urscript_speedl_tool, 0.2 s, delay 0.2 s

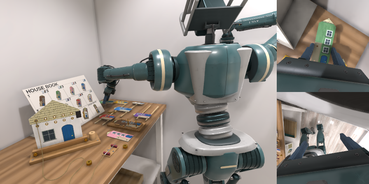R 499 127 935, 0 100 0, 100 0 9, 110. L -276 390 1174, -41 91 7, 16 0 99, 57. Base. Camera 438, -1 27 96, 100 5 0

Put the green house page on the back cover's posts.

speedl(in_tool([0.000, 0.000, 0.000, 0.00, 0.00, 0.00]), a=5) # right
rq_move(0) # right
speedl(in_tool([-0.175, -0.049, -0.101, -0.15, -0.02, 0.32]), a=5) # left
rq_move(146) # left
set_base([0.000, 0.000, 0.00])
